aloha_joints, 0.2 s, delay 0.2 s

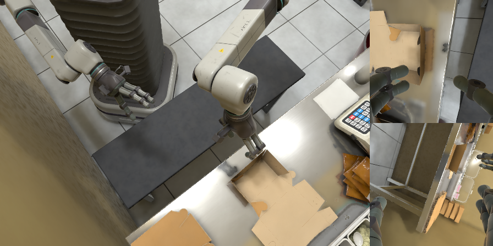R joints 14 8 -48 87 -141 24 135, 449 212 60, 49 78 -39, -6 48 88, 126, tips 0 -75 146, 12 74 147, -12 74 147. L joints 24 66 -33 107 46 -82 77, 536 525 128, 24 25 -94, -64 -69 -34, 60, tips 0 39 138, 12 -38 139, -12 -38 139. Torso joints 324. Camera 750 392 869, -32 -4 -95, -13 99 1
[0.418, 1.157, -0.572, 1.866, 0.807, -1.435, 1.352, 0.48, 0.000, 0.039, 0.138, 0.012, -0.038, 0.139, -0.012, -0.038, 0.139, 0.251, 0.131, -0.841, 1.514, -2.467, 0.420, 2.348, 1.00, 0.000, -0.075, 0.146, 0.012, 0.074, 0.147, -0.012, 0.074, 0.147, 0.324]

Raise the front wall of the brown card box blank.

done
